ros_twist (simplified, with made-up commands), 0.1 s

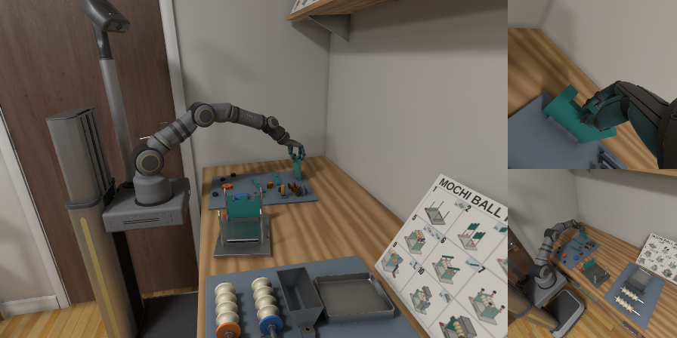R 676 198 915, 10 0 -99, 99 -4 10, 7, tips 13 29 105, 22 47 107, 5 48 105. Base. Camera 340 -1075 1391, 10 93 -37, 99 -12 -5

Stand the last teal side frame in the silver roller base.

twist: {linear: {x: -0.014, y: -0.044, z: 0.081}, angular: {x: -0.02, y: 0.03, z: -0.11}}
gripper: {position: 0.000}
thumb: {thumb_x: 0.000, thumb_y: 0.000, thumb_z: 0.000}
index: {index_x: 0.000, index_y: 0.000, index_z: 0.000}
middle: {middle_x: 0.000, middle_y: 0.000, middle_z: 0.000}
cmd_vel: {linear: {x: 0.000, y: 0.000}, angular: {z: 0.00}}
